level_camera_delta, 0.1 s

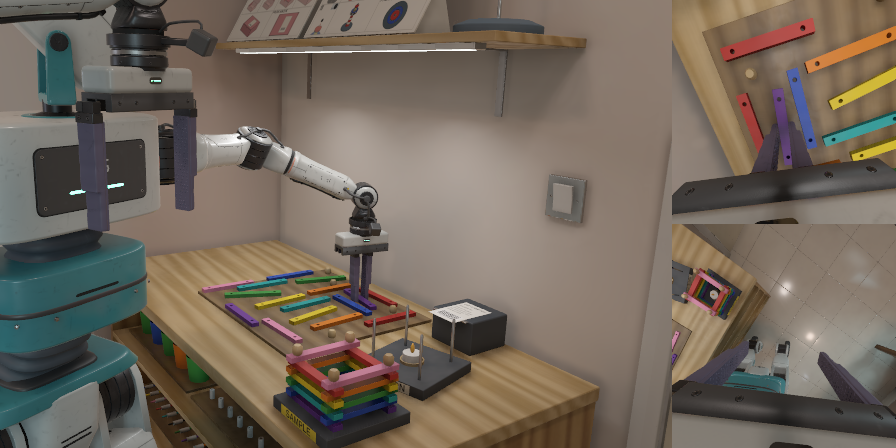R -224 166 765, 0 100 0, -49 0 -87, 128. L 77 549 1569, 0 100 0, -89 0 -45, 17. Base. Camera 572, 1 23 97, 100 -3 0

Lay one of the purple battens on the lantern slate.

R500500500 L502473495500499500483
